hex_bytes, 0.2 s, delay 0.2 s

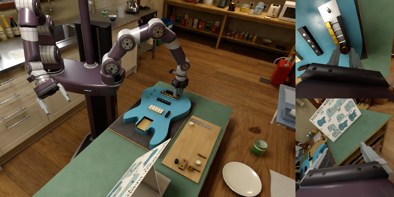R -376 594 678, 61 49 -62, -79 37 -49, 94. L 244 749 1017, -1 100 -1, 88 1 47, 31. Base. Camera 1684, 4 61 79, 100 -6 0

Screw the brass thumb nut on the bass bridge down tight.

8008008008008008000007FD7FD8038058029F9DAA800800800
